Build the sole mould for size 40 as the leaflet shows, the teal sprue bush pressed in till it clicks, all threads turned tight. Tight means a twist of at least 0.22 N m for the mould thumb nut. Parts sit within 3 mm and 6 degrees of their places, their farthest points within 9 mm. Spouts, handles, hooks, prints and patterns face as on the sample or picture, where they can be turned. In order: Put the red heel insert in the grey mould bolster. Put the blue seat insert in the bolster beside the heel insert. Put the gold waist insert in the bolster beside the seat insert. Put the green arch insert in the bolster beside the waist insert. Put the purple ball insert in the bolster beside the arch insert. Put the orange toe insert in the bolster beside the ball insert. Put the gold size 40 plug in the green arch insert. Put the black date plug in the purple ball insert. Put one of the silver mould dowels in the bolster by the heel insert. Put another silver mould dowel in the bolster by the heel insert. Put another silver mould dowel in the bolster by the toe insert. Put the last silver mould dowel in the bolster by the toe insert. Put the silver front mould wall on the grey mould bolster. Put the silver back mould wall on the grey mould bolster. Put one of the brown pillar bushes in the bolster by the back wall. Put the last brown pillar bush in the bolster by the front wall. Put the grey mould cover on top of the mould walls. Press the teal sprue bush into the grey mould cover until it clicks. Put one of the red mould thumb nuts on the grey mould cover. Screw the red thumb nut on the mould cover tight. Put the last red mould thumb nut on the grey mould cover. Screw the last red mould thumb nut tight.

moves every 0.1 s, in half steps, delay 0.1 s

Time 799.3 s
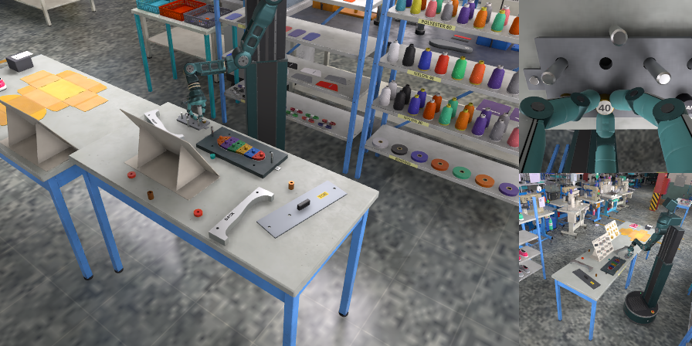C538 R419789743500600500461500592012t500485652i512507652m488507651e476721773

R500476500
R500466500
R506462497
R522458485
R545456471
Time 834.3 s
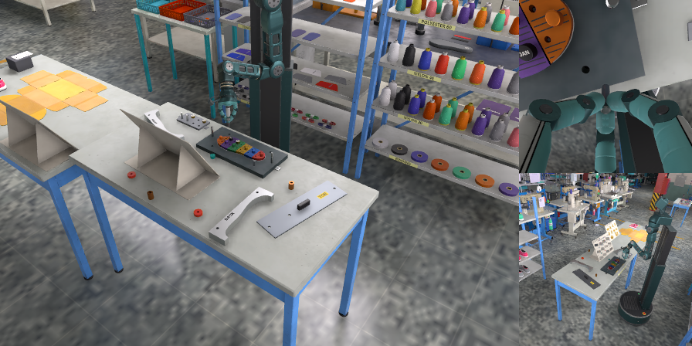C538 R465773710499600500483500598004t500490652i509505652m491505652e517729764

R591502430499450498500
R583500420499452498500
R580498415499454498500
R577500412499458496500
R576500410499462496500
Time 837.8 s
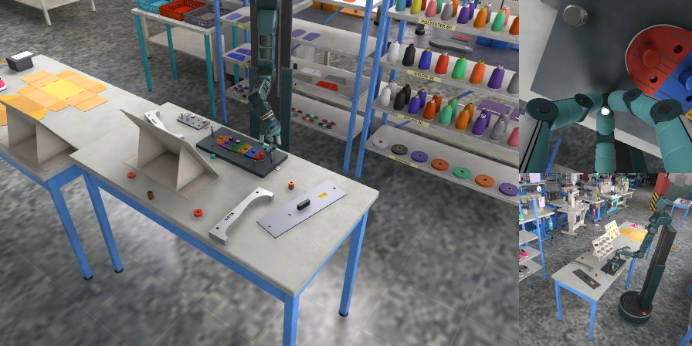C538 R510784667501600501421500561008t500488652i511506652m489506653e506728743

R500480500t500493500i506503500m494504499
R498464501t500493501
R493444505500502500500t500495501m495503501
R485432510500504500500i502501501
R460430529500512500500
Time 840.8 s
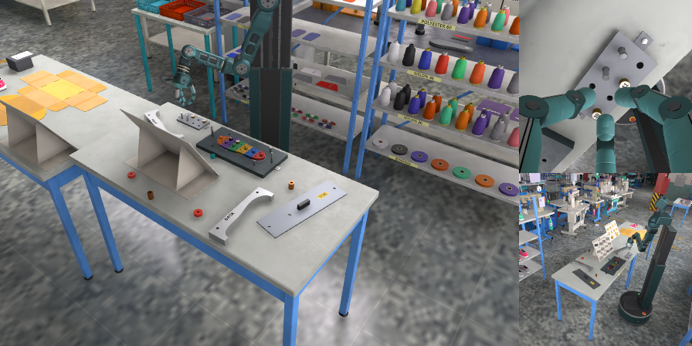C538 R404764741500600499549501587023t500480652i517510652m483510653e477724757

hold
R500516500
R500534500
R502552499502500499500
R502560499
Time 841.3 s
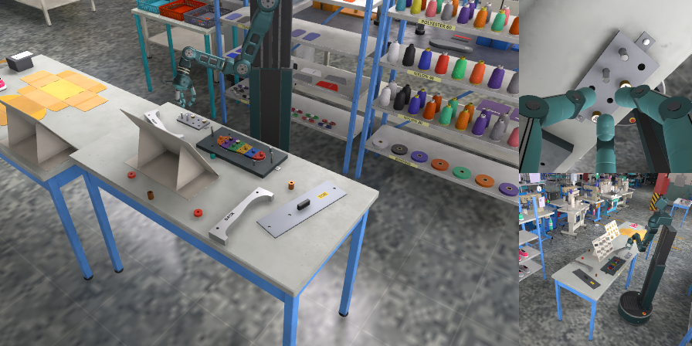C538 R404769741500600499549500587023t500480652i517510652m483510653e478724757

R502558499
R503548501
R500540500
R500534500
R500518500
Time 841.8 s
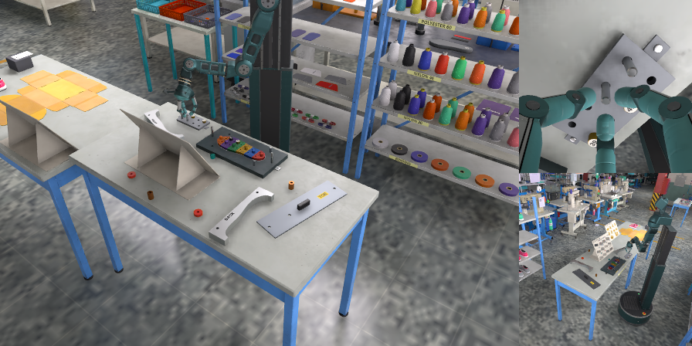C538 R405783741501600500549500587023t500480652i517510652m483510653e479725757

R500506500
hold
hold
Rt500503500i498499500m503498500
Rt500505500i496497500m505497500
hold
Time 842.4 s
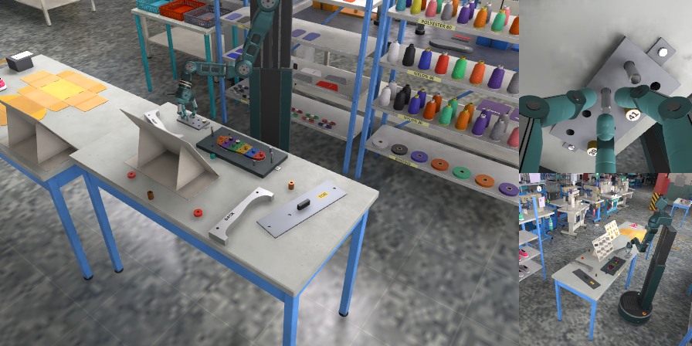C538 R405784741500600500549500587018t500483652i515509653m485509653e479725757

Rt500505500i495497500m505497500
Rt500505500i495497500m505497500
Rt500505500i495497500m505497500
Rt500505500i495497500m505497499
Rt500503498i495497497m506497496
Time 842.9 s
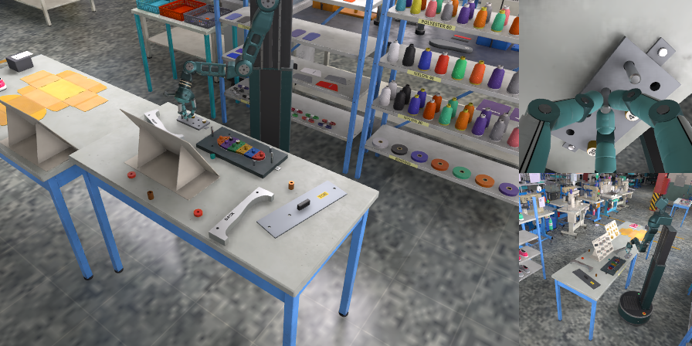C538 R405784741500600500549500587007t500489653i510506654m490506654e479725757

Rt500510494i486492490m514492490
Rt500516490i478488484m522487484
Rt500517490i478487484m523487484
Rm522487484
hold
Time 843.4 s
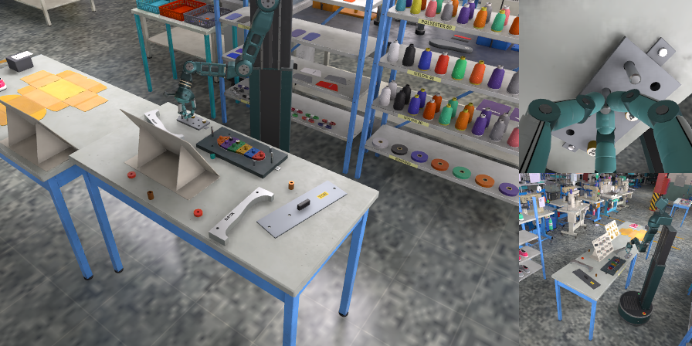C538 R405784741500600500549500587004t500490652i509505652m491505652e479725757

hold
R500498500
R500486500
R500474500
R502468499
R502466495
R510468477500494500500
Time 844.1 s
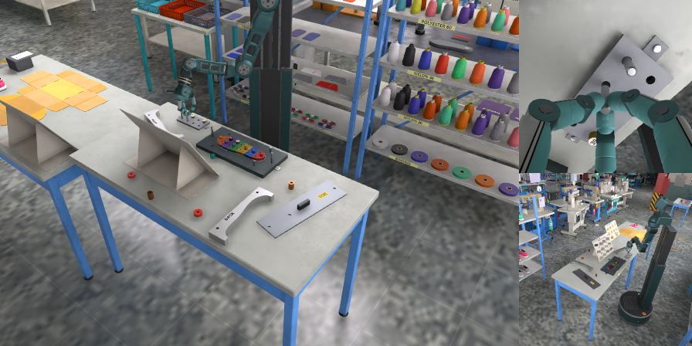C538 R405778740500600500549500587004t500490652i509505652m491505652e479725757

R520470451500486500500
R533480420500478500500
R542490400500472500500
R549498389499470498500
R553500389499468498500
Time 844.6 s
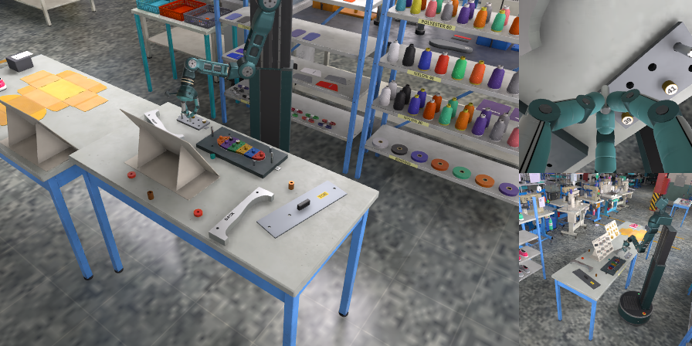C538 R414773719500600500531500595004t500490652i509505652m491505652e482725751

R561500392500468500500
R567500396500468500500
R573500401499468498500
R576500404497468499500
R573502413497470499500
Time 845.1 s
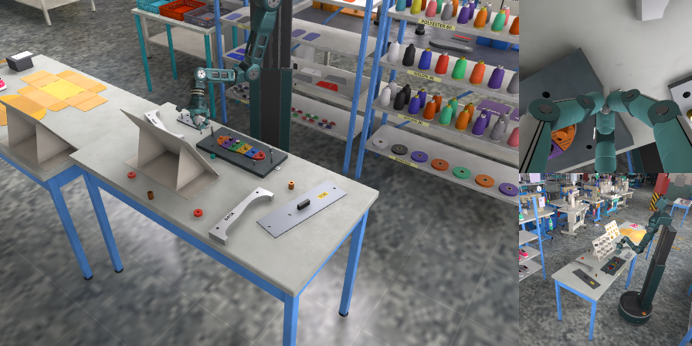C538 R431774692500600501502499600004t500490652i509505652m491505652e487726744

R564504423499472498500
R544512448499482498500
R523518472498490501500
R509514490
hold
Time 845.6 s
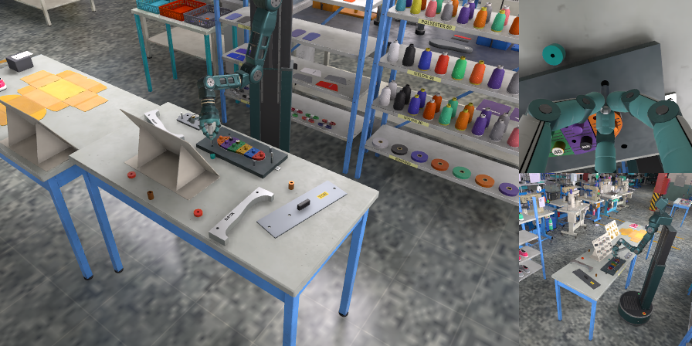C538 R442777680500600501487499599004t500490652i509505652m491505652e489726741

R500498500499500498500
hold
Rm521488485
R499502503
R499506503501500502500
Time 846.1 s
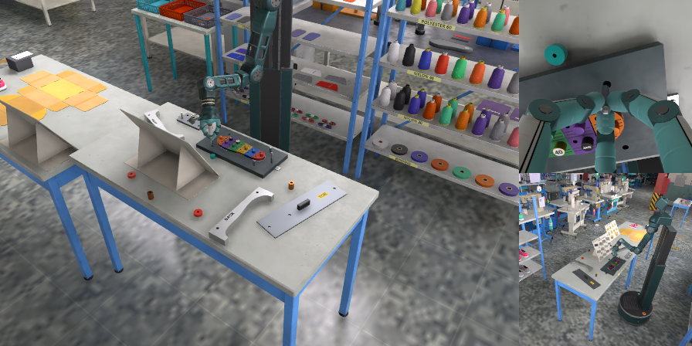C538 R442777680501600501487499599004t500490652i509505652m491505652e488726741

R501512504
R501516504499500503500
R501518502
R501518502
R503518501
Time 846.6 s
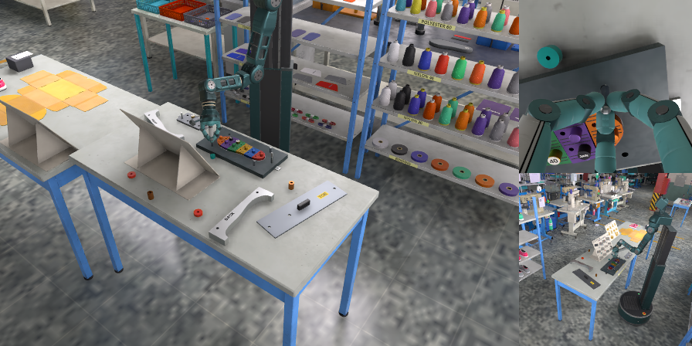C538 R442780681499600500487500599004t500490652i509505652m491505652e490726742

R501522502
R501526502
R501528504
R503530503
R503532503
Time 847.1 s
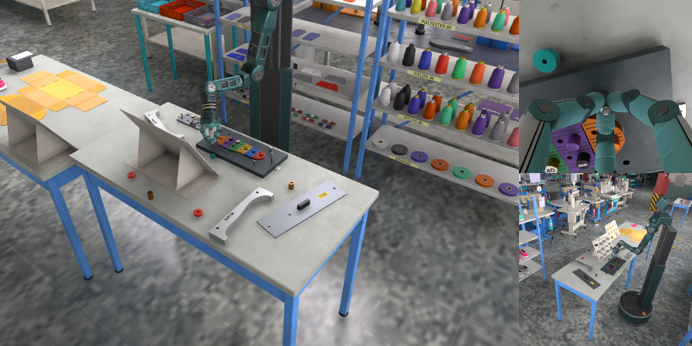C538 R442784681499600499487500599003t500490651i509505652m491505652e490726742

R503530503
R501524504
hold
R501520504504500499500
hold
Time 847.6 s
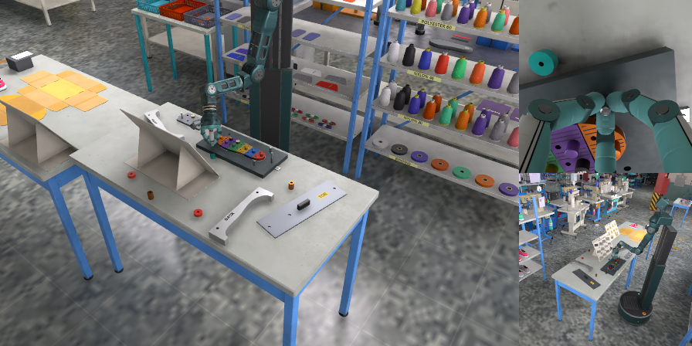C538 R442785681498600499487500599003t500490651i509505651m492505651e490726742

hold
R501510502502500499500t500512493i484491489m517490489
R501500502500500500500t500504498i494497497m506496497
R498498501t500499500i501500500m499500500
Rt500499500
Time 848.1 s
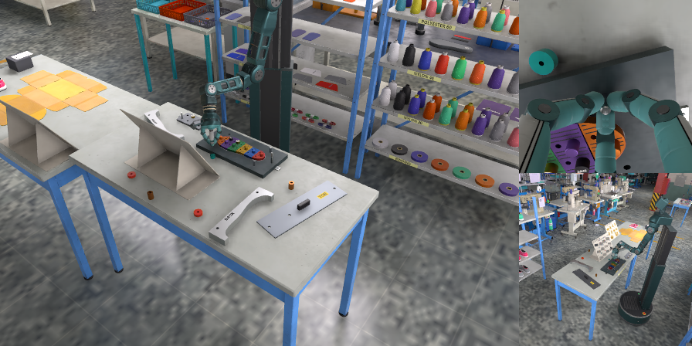C538 R442785681498600500487500599006t500489652i510506652m490505652e490726742

R498498501t500499500i501501500m499501500
R500494500t500498499i502501499m499501499
R500478500t500495500i505503500m495503500
R498462501t500493500i506503500m494503500
R497442508500502500500t500495501i505503501
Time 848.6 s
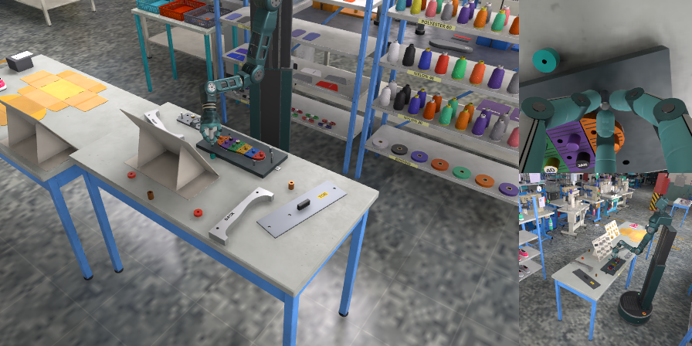C538 R442780681498600500487500599016t500483652i514508652m486508652e490726742

R489430517500506500500
R472428543500516500500
R452438570500524500500
R440462592501532497500
R432486600501536497500
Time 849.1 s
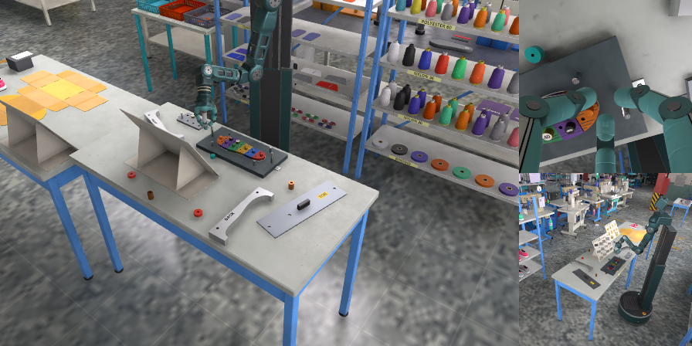C538 R433764694498600499503501600022t500481652i517510652m483510652e488726745

R429498603502538499500
R431500602502536499500
R431500602502536499500
R431500602500536500500
R431500602500536500500
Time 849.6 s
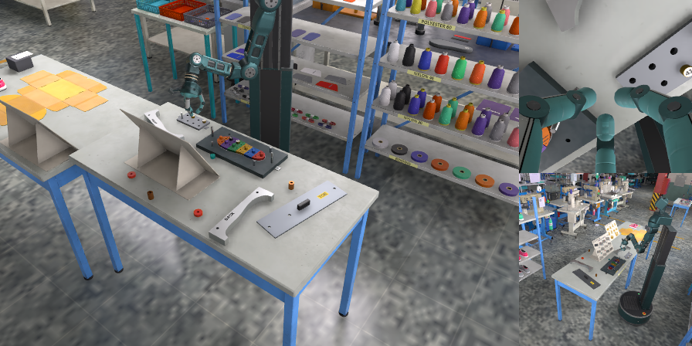C538 R414764722500600499536501593022t500481652i517510652m483510652e482725752

R430500601502534499500
R435500597503530501500
R443500585501526502500
R458500564501518502500
R473500541503512501500
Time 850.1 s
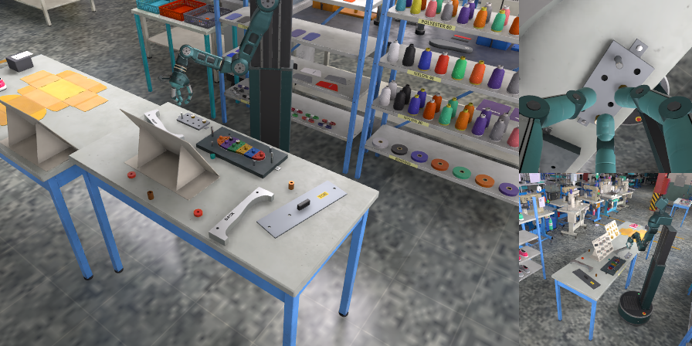C538 R398764745500600499559501581022t500481652i517510652m483510652e473722758

R488500518
hold
R500500500500500500500
hold
R500502500
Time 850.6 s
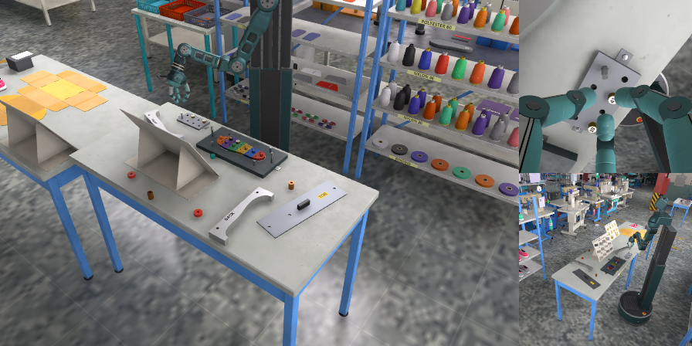C538 R397764747500600500561500579022t500481652i517510652m483510652e472722759

R500516500
R501532497
R501552497
R501562497
R500560500
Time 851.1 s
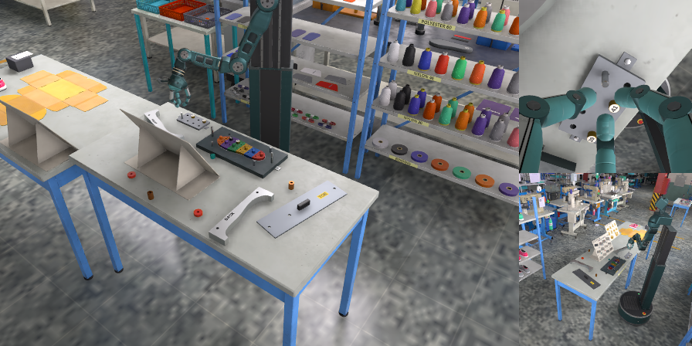C538 R397774747500600500561500579022t500481652i517510652m483510652e473722759

R500548500
R500540500
R502534499
R500520500
hold
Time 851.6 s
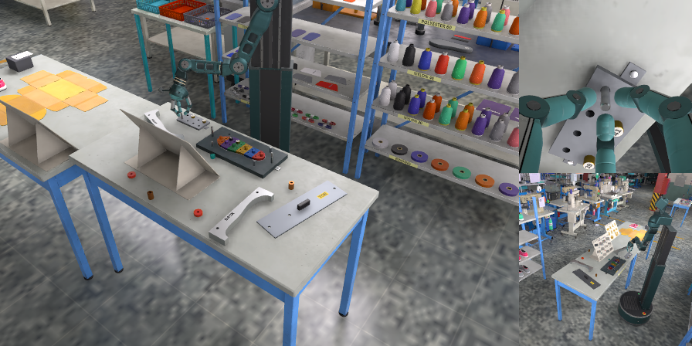C538 R397784747500600500561500579022t500481652i517510652m483510652e473722759

R500500500
hold
Rt500503500i498499500m502499500
Rt500505500i496498500m504498500
Rt500505500
Rt500505500i496498500m504498500
Rt500505500i496498500m504498500
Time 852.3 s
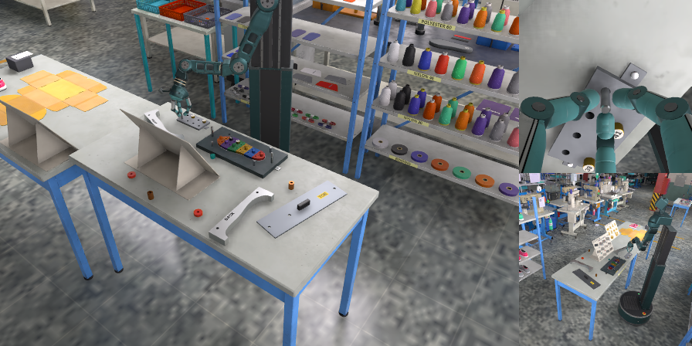C538 R397784747500600500561500579014t500486652i513508652m486508652e473722759

Rt500505500i496498500m504498500
Rt500505500i496497500m504498500
Rt500501499i498499499m501499499
Rt500507496i490494494m509495494
Rt500513492i482490488m518490488
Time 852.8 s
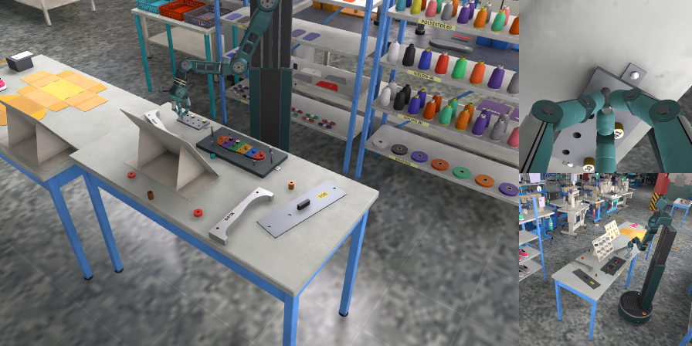C538 R397784747500600500561500579007t500489653i511506653m489506653e473722759

Rt500518489i478487484m522487484
Rm521488485
Rt500516491
Rt500515491
R500498500
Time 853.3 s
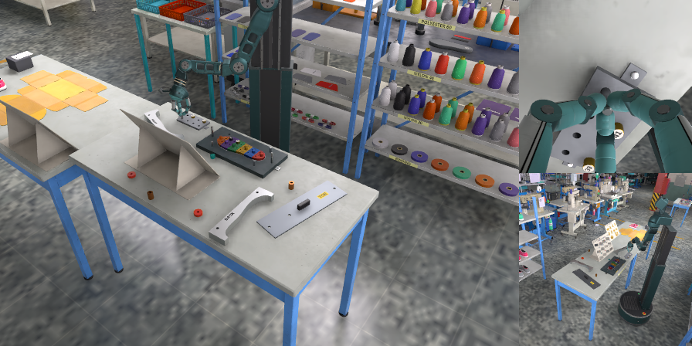C538 R397784747500600500561500579004t500492651i510506652m490506651e473722759

R500488500
R500476500
R500470500
R504468499500498500500
R515468490500494500500
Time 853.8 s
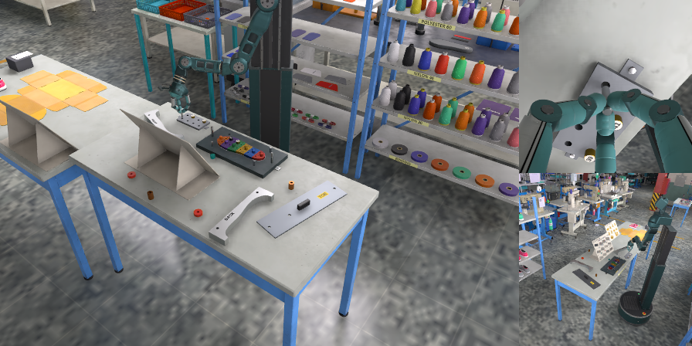C538 R397778747500600500560500580004t500492651i510506652m490506651e474722759

R534470478499490498500
R558478462500482500500
R578486448500474500500
R592494440500466500500
R595498437499460498500
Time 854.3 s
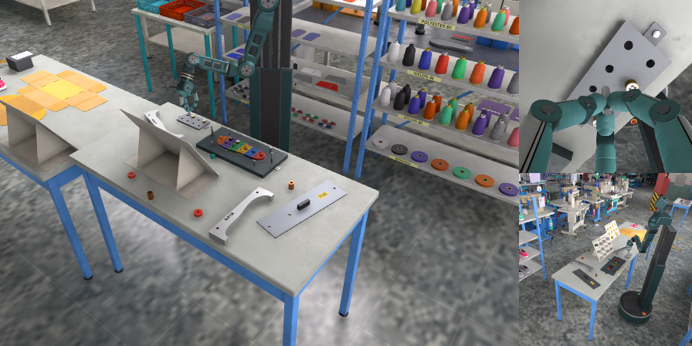C538 R413773736499600500544500590004t500492651i510506652m490506651e486727756

R597500436499458498500
R595500437499454498500
R595500437499452498500
R595500437499450498500
R597500436500448500500
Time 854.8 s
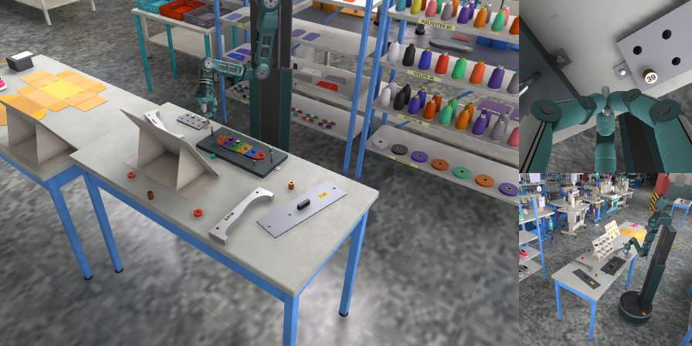C538 R439773720500600500503500600004t500492651i510506652m490506651e501729756

R596500439498446501500
R588502444497450499500
R573506452499458498500
R549514466499472498500
R525518482499486498500i478488484m521489486
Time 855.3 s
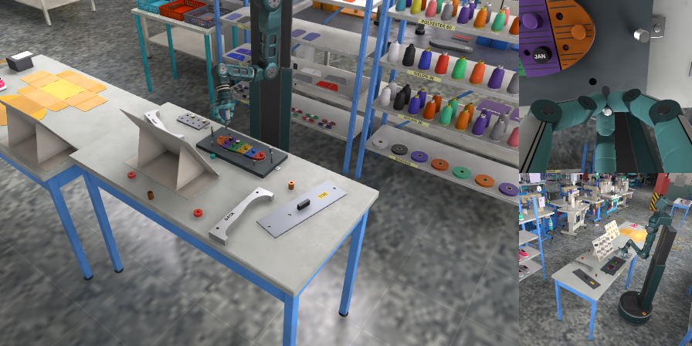C538 R459774706499600500463499593004t500492651i510506652m490506651e508730758

R510514494
R502504499
hold
hold
R499506496503500501500
